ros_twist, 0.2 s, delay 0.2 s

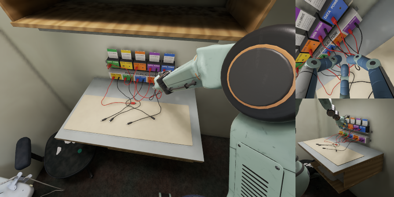R 593 223 1057, 72 13 -68, -65 -22 -73, 12, tips 0 -16 145, 11 6 144, -11 7 144. Base. Head 8 50. Camera 46 221 1555, 64 9 -77, 14 -99 0

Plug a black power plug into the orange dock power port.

twist: {linear: {x: -0.102, y: 0.029, z: -0.018}, angular: {x: -0.18, y: 0.16, z: 0.60}}
gripper: {position: 0.022}
thumb: {thumb_x: 0.000, thumb_y: 0.000, thumb_z: 0.000}
index: {index_x: 0.000, index_y: 0.000, index_z: 0.000}
middle: {middle_x: 0.000, middle_y: 0.000, middle_z: 0.000}
cmd_vel: {linear: {x: 0.000, y: 0.000}, angular: {z: 0.00}}
head: {pan: 0.00, tilt: 0.00}
